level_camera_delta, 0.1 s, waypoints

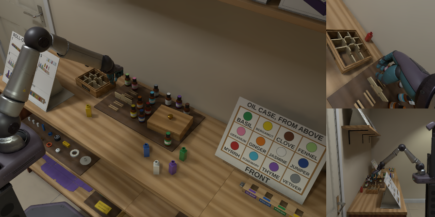R -248 1092 1429, 1 100 7, 20 -7 98, 12, tips 15 33 124, 24 61 125, 6 61 125, -10 40 66, -21 39 60. Base. Camera 1207, 1 67 74, 100 -2 0

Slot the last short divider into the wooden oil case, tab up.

R540490460499540500501t499501500i500501500m500500500r500500499l500500500 B500500500
